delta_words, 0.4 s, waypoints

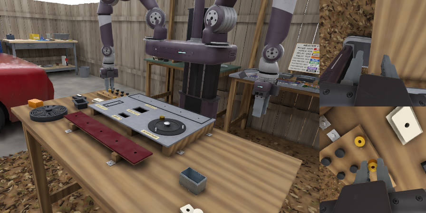R -285 344 1189, 0 100 0, -89 0 -45, 18. L 399 279 737, 0 100 0, -73 0 -69, 38. Base. Camera 413, 2 35 94, 100 -5 0

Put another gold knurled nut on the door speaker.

R right 70 up 23 near 114 ccw 25 close 18 L right 1 down 1 near 1 tipaway 0
